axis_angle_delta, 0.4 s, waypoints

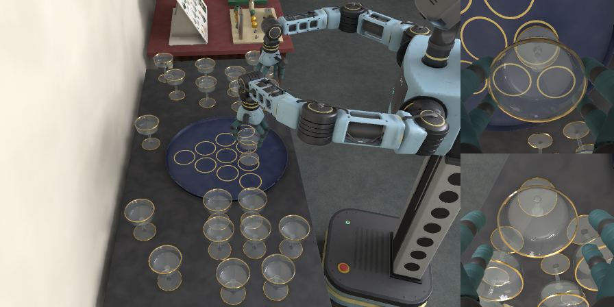R 568 -271 133, 0 0 -100, 59 81 0, 90, tips 19 -53 131, 19 53 131, -19 53 131, -19 -53 131. L 560 90 132, 0 0 -100, -99 16 0, 70, tips 19 43 131, 19 -43 131, -19 -43 131, -19 43 131. Base. Camera 327 1150 1080, 20 -70 -69, -96 -27 -1

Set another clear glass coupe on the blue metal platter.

right position: -0.1 0.0 -2.6; rotation: 0.58 0.05 0.81 0.4; gripper: 9.0; thumb: 0.0 0.0 0.0; index: 0.0 0.0 0.0; middle: 0.0 0.0 0.0; ring: 0.0 0.0 0.0
left position: 0.0 0.0 -2.2; rotation: 0.11 0.07 0.99 0.9; gripper: 5.5; thumb: 0.0 -0.9 0.0; index: 0.0 1.5 -0.1; middle: 0.1 1.4 -0.1; ring: 0.0 -1.5 -0.1
